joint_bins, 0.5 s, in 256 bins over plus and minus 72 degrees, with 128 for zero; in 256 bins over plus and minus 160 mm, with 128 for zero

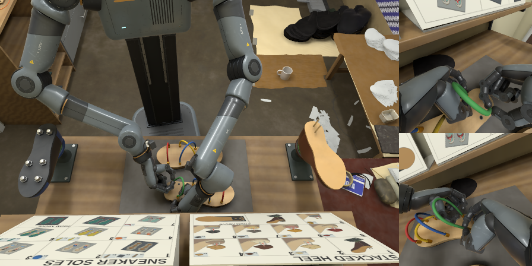R joints 30 42 -74 97 -3 -34 149, 538 3 67, 14 80 -59, 84 -41 -36, 0, tips 17 37 109, 24 51 110, 6 45 64, -14 43 56. L joints 44 22 -49 63 75 -55 9, 592 8 49, -46 -31 -83, -81 53 25, 7, tips 17 -30 107, 25 -63 109, 6 -44 75, -13 -40 66. Torso joints 729. Base. Camera 866 6 998, -47 12 -87, 19 98 3

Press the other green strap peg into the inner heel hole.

120 123 135 131 124 114 127 0 128 128 128 128 128 128 128 128 128 128 128 128 126 136 126 141 122 130 143 17 128 128 128 128 128 128 128 128 128 128 128 128 129 128 128 128
